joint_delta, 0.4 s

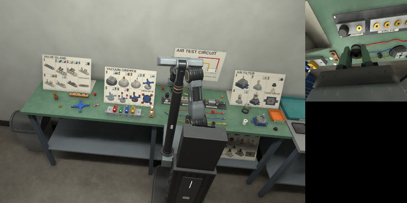R joints -19 26 101 -1 53 15, 496 150 150, 0 -1 -100, 8 -100 1, 27. Torso joints 532. Base. Camera -927 255 1323, 73 3 -68, 9 -99 5

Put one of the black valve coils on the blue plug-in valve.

R367499501505500643491 B500500500
